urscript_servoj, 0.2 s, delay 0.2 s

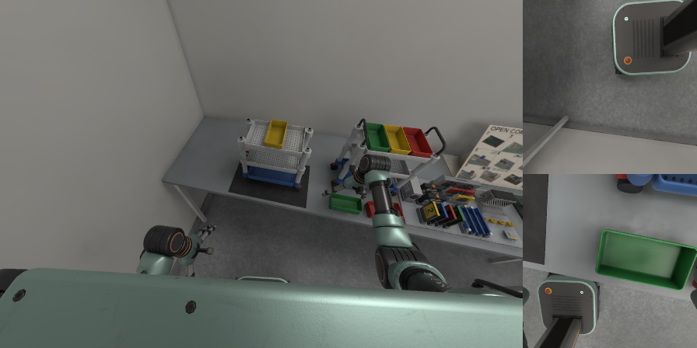R joints 18 18 79 21 -96 83, 517 -348 123, 3 7 -100, 6 -100 -6, 126, tips 0 -88 137, 12 87 139, -12 87 139. L joints -36 8 134 16 -96 0, 234 216 137, 3 -16 -99, -99 11 -5, 126, tips 0 102 126, 12 -102 129, -12 -101 130. Torso joints 829. Base. Head 3 55. Camera 124 3 828, 57 3 -82, 5 -100 0
servoj([0.3159, 0.3089, 1.3765, 0.3635, -1.6736, 1.4562]) # right
rq_move(0) # right
set_thumb([0.000, -0.088, 0.137]) # right
set_index([0.012, 0.087, 0.139]) # right
set_middle([-0.012, 0.087, 0.139]) # right
servoj([-0.6208, 0.1395, 2.3454, 0.2751, -1.6685, 0.0067]) # left
rq_move(0) # left
set_thumb([0.000, 0.102, 0.126]) # left
set_index([0.012, -0.102, 0.129]) # left
set_middle([-0.012, -0.101, 0.130]) # left
set_torso([0.829])
set_base([0.000, 0.000, 0.0000])
set_head([0.0532, 0.9600])

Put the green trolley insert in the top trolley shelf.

servoj([0.3697, 0.3385, 1.1640, 0.3167, -1.5512, 1.6002]) # right
set_index([0.012, 0.087, 0.138]) # right
servoj([-0.6223, 0.1402, 2.3463, 0.2751, -1.6674, 0.0069]) # left
set_thumb([0.000, 0.101, 0.126]) # left
set_middle([-0.012, -0.101, 0.129]) # left
